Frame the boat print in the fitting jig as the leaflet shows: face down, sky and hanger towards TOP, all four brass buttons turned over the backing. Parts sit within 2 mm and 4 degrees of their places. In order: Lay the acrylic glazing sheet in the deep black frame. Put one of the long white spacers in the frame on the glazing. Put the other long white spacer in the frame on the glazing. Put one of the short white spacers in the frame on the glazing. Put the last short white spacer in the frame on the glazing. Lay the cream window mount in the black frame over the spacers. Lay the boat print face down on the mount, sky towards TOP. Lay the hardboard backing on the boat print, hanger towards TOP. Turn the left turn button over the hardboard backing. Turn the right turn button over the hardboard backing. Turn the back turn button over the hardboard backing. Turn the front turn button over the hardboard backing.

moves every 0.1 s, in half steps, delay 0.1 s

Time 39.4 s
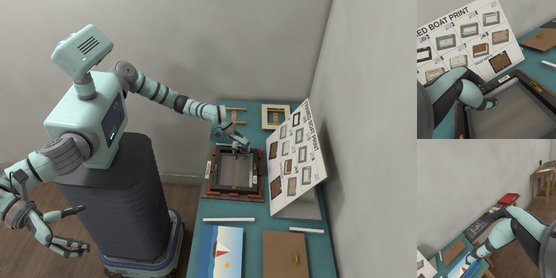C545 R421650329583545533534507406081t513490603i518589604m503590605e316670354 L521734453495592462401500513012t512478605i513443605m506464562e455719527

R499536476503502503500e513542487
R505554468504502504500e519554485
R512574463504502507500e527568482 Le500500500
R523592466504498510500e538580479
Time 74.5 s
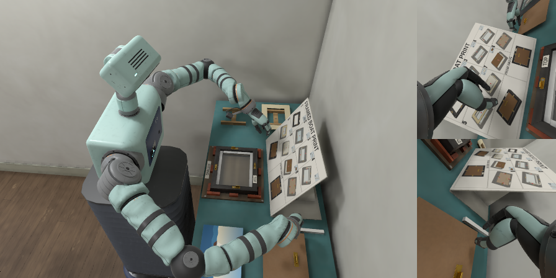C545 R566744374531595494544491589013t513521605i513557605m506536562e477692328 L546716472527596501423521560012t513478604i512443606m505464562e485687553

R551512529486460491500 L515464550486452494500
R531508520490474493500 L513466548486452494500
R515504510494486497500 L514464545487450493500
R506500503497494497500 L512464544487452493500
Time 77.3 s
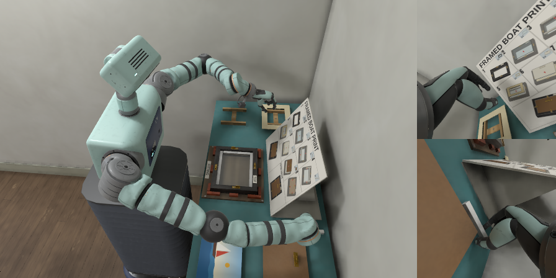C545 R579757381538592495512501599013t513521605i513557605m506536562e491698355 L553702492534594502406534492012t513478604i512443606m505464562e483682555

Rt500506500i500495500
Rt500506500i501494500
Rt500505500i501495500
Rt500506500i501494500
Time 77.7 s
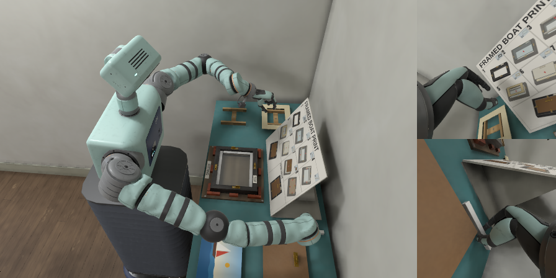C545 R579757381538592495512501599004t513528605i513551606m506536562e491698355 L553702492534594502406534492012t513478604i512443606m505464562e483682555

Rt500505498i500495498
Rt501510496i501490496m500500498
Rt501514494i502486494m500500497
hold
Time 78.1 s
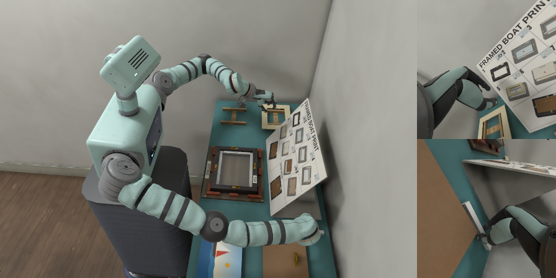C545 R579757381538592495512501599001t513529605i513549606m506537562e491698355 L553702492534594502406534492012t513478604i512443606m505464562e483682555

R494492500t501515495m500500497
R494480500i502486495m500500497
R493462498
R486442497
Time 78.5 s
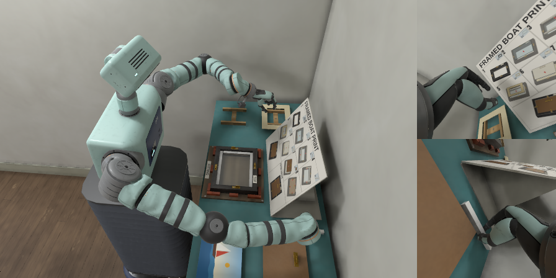C545 R579756381538592495512501599000t513530604i513549605m506537558e491698353 L553702492534594502406534492012t513478604i512443606m505464562e483682555

R472436494t502514495m500500497
R452442491e468478427 L497496497
R432456485503500500500e456480417
R413470482m500500498
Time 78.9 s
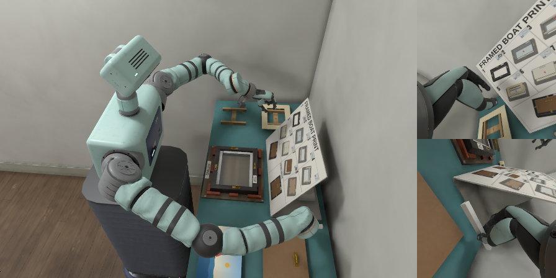C545 R573743380539592494513501599000t513530604i513549606m506537555e486694340 L553702492534594502406534492012t513478604i512443606m505464562e483682555

R400480480
R397482480
R396484479
R396484479
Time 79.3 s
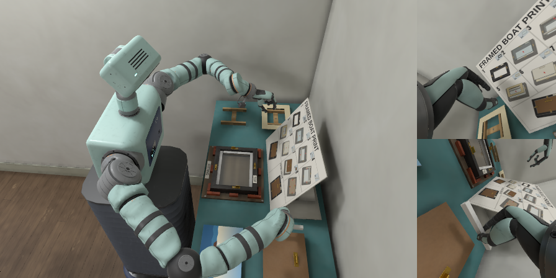C545 R553738376539592495513500599000t513530604i513549606m506537553e471690321 L553702491534594502406534492012t513478604i512443606m505464562e484683555

R400484483
R404486487
R412490502500502503500
R430494523501506501500
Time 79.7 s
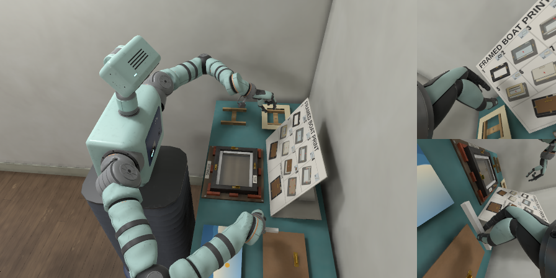C545 R531735372539592495513500599000t513530604i513549606m506537553e454684309 L553702491534594502406534492012t513478604i512443606m505464562e484683555

R450498549501508501500 L499498501
R469504575501512501500
R482510590499514501500
R489510600500514500500
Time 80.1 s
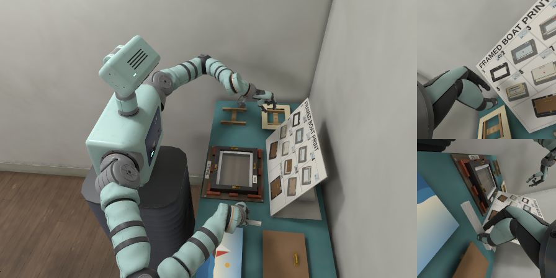C545 R519735382538592493519500598000t513530604i513549606m506537553e453684308 L553702491534594503406534492012t513478604i512443606m505464562e484683555

R490510605500516500500
R490510605500518500500
R490510605501516499500
R490510605503516500500
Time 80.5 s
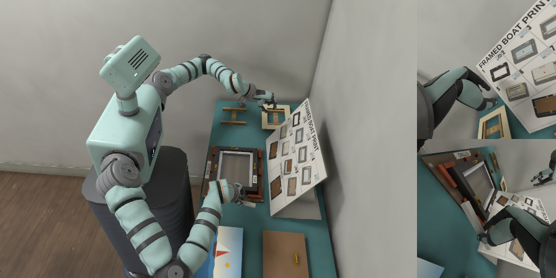C545 R518739404537592487531501595000t513530604i513549606m506537553e467697321 L553702491534594503406534492012t513478604i512443606m505464562e484683555

R490510605501516501500
R492510603500516500500
R490508588501514499500
R494504559501508499500
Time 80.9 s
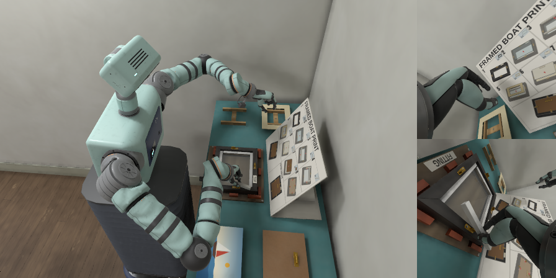C545 R516742427535592483543501590000t513530604i513549606m506537553e479709342 L553702492534594503406534492012t513478604i512443606m505464562e484683555

R494502534500504500500
R496500515
R497498506501502499500
hold
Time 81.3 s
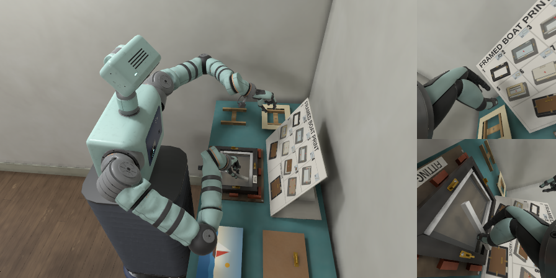C545 R515743437534592481547501588000t513530604i513549606m506537553e482712352 L553702492534594502406534492012t513478604i512443606m505464562e484683555

R497498500
hold
hold
hold
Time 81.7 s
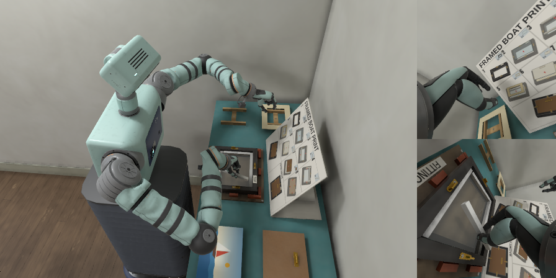C545 R516743438534592482547500588000t513530604i513549606m506537553e482713352 L553702492534594502406534492012t513478604i512443606m505464562e484683555

R497504497500498500500
R497514497501498501500
R497522497501496501500
R500526497500496503500
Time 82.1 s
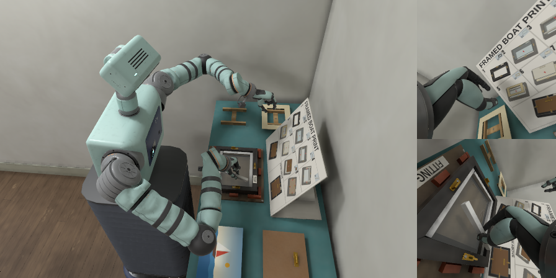C545 R515745437534592482546500589000t513530604i513549606m506537553e482713352 L553702492534594502406534492012t513478604i512443606m505464562e484683555

R499522499501494501500
R499516499501490501500
R499508499500486500500
R497502500500482500500
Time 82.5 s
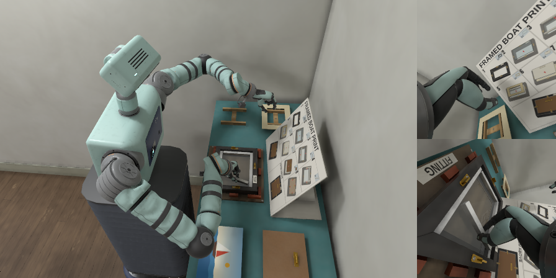C545 R516750437534593485541500591000t513530604i513549606m506537553e480714350 L553702492534594502406534492012t513478604i512443606m505464562e484683555

R497500500500480500500
R499500499500480500500
R499500499500480500500
R499500499501480501500
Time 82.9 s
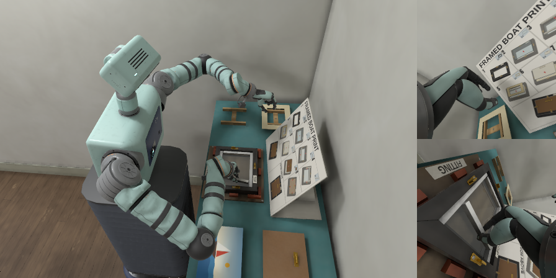C545 R516751438536593490526501596000t513530604i513549606m506537553e481712348 L553702492534594502406534492012t513478604i512443606m505464562e484683555

R499502499501480501500
R497502500501482499500
R497500500501486499500
R499500499500492500500
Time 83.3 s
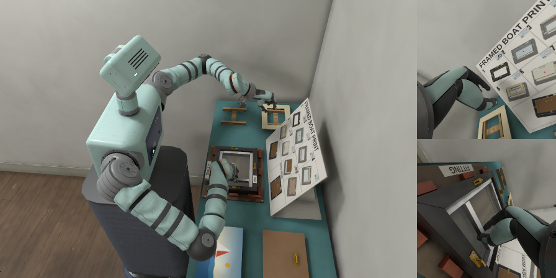C545 R516752438537593496512500599000t513530604i513549606m506537553e482709346 L553702492534594502406534492012t513478604i512443606m505464562e484683555

R499498499500496500500
hold
hold
Rt502510497i502489496m500501499
Rt501503499i501496499m500501500
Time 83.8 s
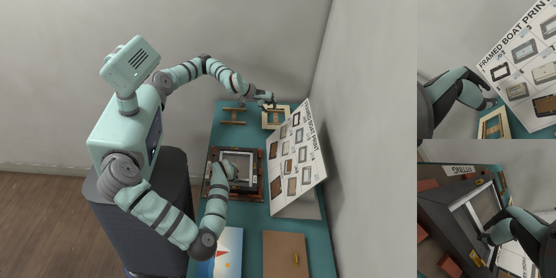C545 R516752438537593497509500600000t513530604i513549606m506537553e482708345 L553702492534594502406534492012t513478604i512443606m505464562e484683555

Rt500499500i500501500m500499500
Rm500499501
Rt500499500i500502500
Rt500498500i500502500
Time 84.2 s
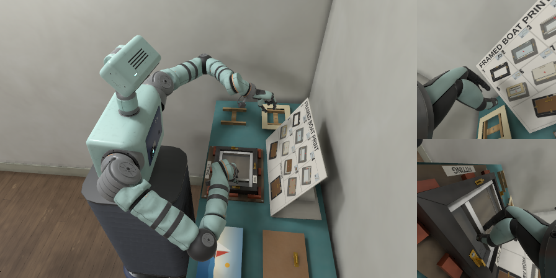C545 R516752438537593497509500600003t513528605i513551606m506537553e482708345 L553702492534594502406534492012t513478604i512443606m505464562e484683555

Rt500494500i500506500m500500501
Rt500494500m500500504
Rm500500503
Rt500498500m499500505
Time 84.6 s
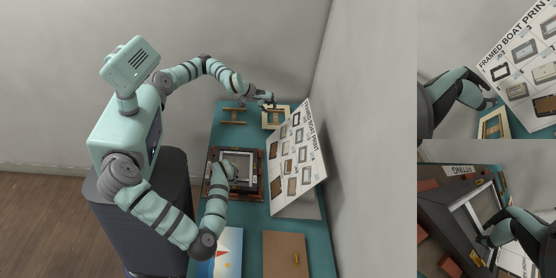C545 R516752438537593497509500600009t513524605i513555606m506537555e482708345 L553702492534594502406534492012t513478604i512443606m505464562e484683555

Rm499500505
Rm500500502
Rm500500502
R499492499m500500502
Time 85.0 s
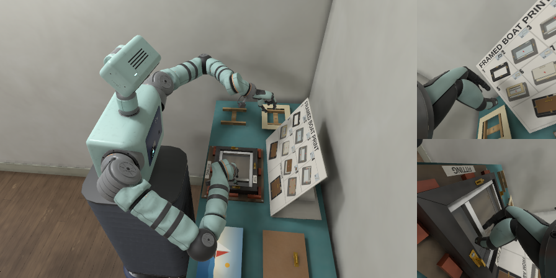C545 R516752438537593497509500600012t513522605i513557606m505536560e482708345 L553702492534594502406534492012t513478604i512443606m505464562e484683555

R497486500
R496480507
R494478517499502499500
R491486534500504497500
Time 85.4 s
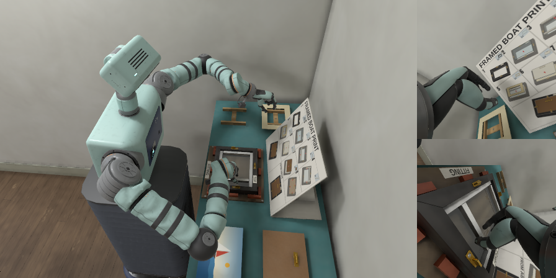C545 R516750439537593497509500600012t513522605i513557606m505536562e483707346 L553702492534594502406534492012t513478604i512443606m505464562e484683555

R488498545500504497500
R490510532
R493516510500502497500
R495512486
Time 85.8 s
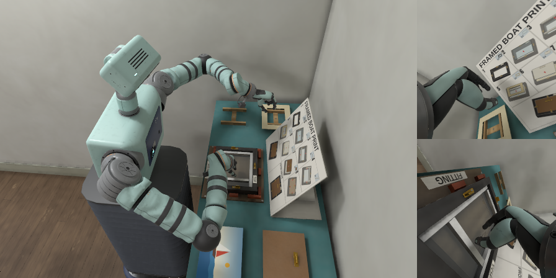C545 R514750447538592495512500599012t513522605i513557606m505536562e485709353 L553703492534594502406534492012t513478604i512443606m505464562e484683555

R493504470
R495500463
R493498465
R495498472
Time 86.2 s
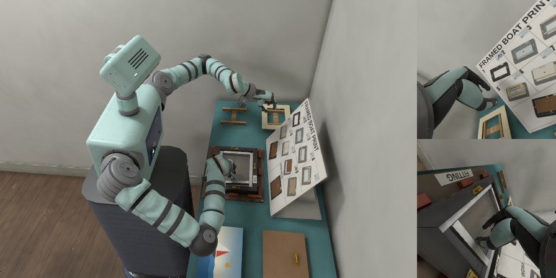C545 R513752442539592495513500599012t513522605i513557606m505536562e482710349 L553702491534594502406534492012t513478604i512443606m505464562e484683555

R496498479
R496498487
R497496491
R499494499
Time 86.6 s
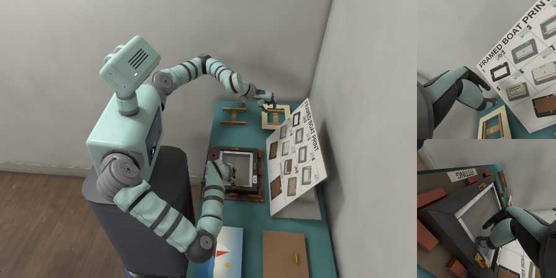C545 R513752437539592495513500599011t513523604i513557606m505536562e481709344 L553702492534594502406534492012t513478604i512443606m505464562e484683555

R499490504
R498476510
R498460513
R500444514
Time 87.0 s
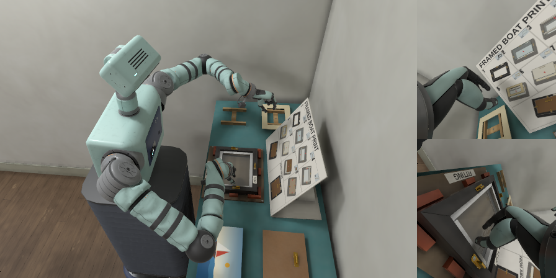C545 R513750438539592495513500599012t513522605i513557606m505536562e482708345 L553702492534594502406534492012t513478604i512443606m505464562e484683555

R501432513
R498442510
R500458506
R499476501
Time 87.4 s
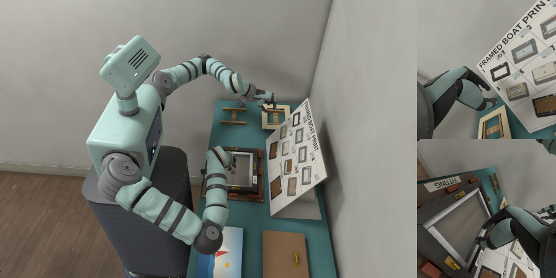C545 R513737441539592495513500599012t513522605i513557606m505536562e487701348 L553702492534594502406534492012t513478604i512443606m505464562e484683555

R497488500
hold
hold
hold
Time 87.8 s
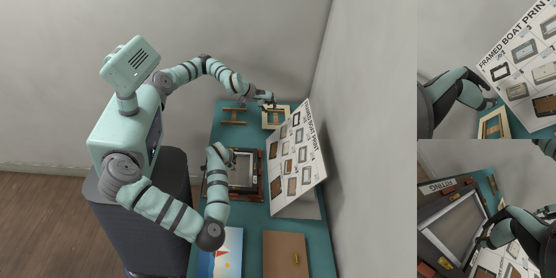C545 R513734442539592495513500599012t513522605i513557606m505536562e488699348 L553702492534594502406534492012t513478604i512443606m505464562e484683555

hold
B499500500
B492502500
B479504500
B465507500
B453510500
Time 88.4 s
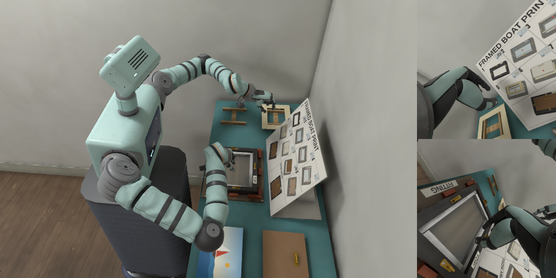C545 R511735443538592495513500599012t513522605i513557606m505536562e484699350 L551703492533594503406534492012t513478604i512443606m505464562e479682556

B446511500
B445511500
B447511500
B455510500
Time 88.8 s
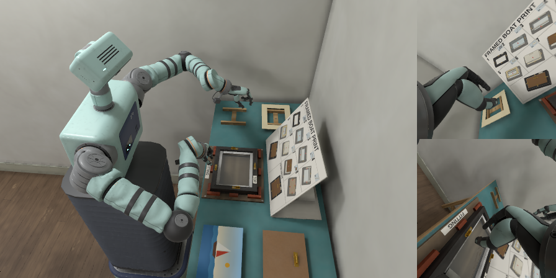C545 R486734451539592495512500599012t513522605i513557606m505536562e463699357 L526702501535594502407535492012t513478604i512443606m505464562e458682564

B466507500
B480504500
hold
hold
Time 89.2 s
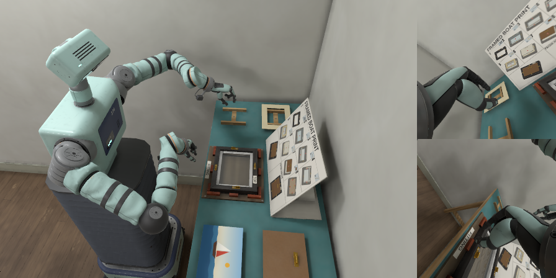C545 R471734456539592495513500599012t513522605i513557606m505536562e447699362 L511702506535594502407535492012t513478604i512443606m505464562e443683568

hold
hold
hold
hold
